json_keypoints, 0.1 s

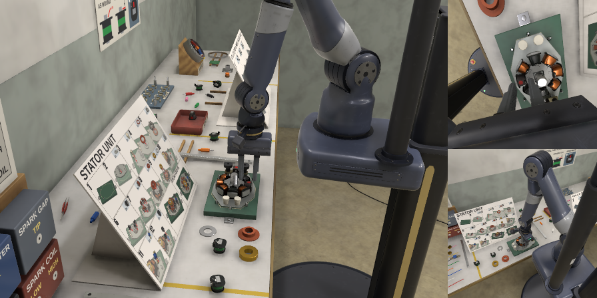R 296 158 870, 0 1 -100, 99 12 0, 25. Base. Camera 136 1190 1483, 19 -87 -46, -97 -22 2
{"arm": {"points": [296.3, 157.2, 990.0, 273.5, 155.1, 870.0, 318.6, 160.6, 870.0]}, "base": [0.0, 0.0, 0.000]}

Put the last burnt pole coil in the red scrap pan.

{"arm": {"points": [296.0, 157.4, 987.8, 273.2, 155.3, 867.9, 318.2, 160.8, 867.8]}, "base": [0.1, 0.0, 0.000]}
